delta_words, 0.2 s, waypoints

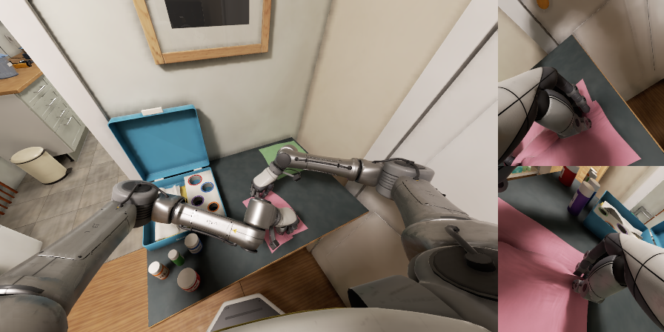R 58 642 425, -1 100 0, -91 -1 -41, 0, tips 18 46 132, 24 60 135, 6 60 133, -11 58 132. L 139 643 268, 1 100 0, -91 1 -41, 8, tips 17 -39 135, 25 -63 136, 7 -63 135, -11 -63 131. Base. Head -12 46. Camera 662, 0 72 69, 100 0 0

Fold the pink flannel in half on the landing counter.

R right 0t499500500i500499499m500501501r500500500 L right 0 tipaway 0 open 1t500500500i500500500m500500500r500500500 B500500500
